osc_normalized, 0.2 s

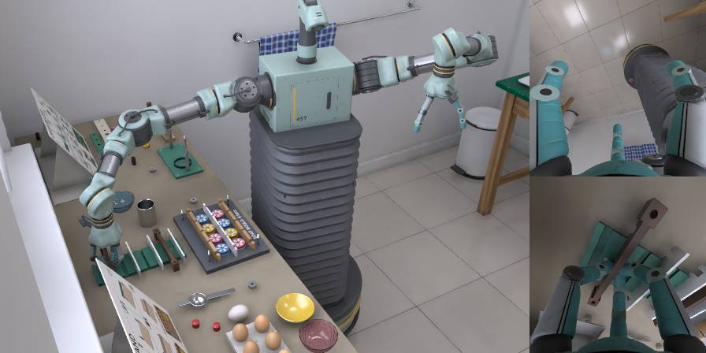R 328 -717 35, 0 0 -100, -17 99 0, 4, tips 0 -15 146, 7 5 143, -3 5 145. L 358 288 354, 0 0 -100, 34 -94 0, 142, tips 0 82 147, 71 -41 147, -71 -41 147. Base. Camera 1670 -656 1200, -79 24 -56, 30 95 -1

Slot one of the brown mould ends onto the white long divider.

[-0.001, -0.005, 0.018, 0.000, 0.000, 0.000, 0.93, 0.000, 0.000, 0.000, 0.000, 0.000, 0.000, 0.000, 0.000, 0.000, 0.000, 0.000, 0.000, 0.000, 0.000, 0.000, -1.00, 0.000, 0.000, 0.000, 0.000, 0.000, 0.000, 0.000, 0.000, 0.000, 0.000, 0.000, 0.000]
